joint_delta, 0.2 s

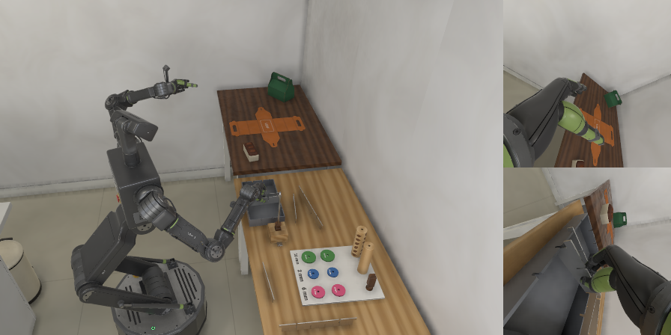R joints 36 22 -26 99 46 -69 -56, 580 -115 63, 57 -8 -82, 22 97 6, 0, tips 15 41 124, 24 53 125, 6 53 125, -10 38 58, -22 42 51. L joints 6 101 30 124 -128 91 -21, 441 474 451, 97 3 -25, 10 -97 24, 96, tips 15 12 123, 21 -106 124, 4 -106 125, -13 -107 122, -28 -104 102. Torso joints 343. Base. Camera -109 -1424 1441, 34 71 -62, 90 -43 1

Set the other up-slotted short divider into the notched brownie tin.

R500497500483512501496500t502521492i498489496m500489494r500500500l501499501 L500500500500500500500500 B500500500
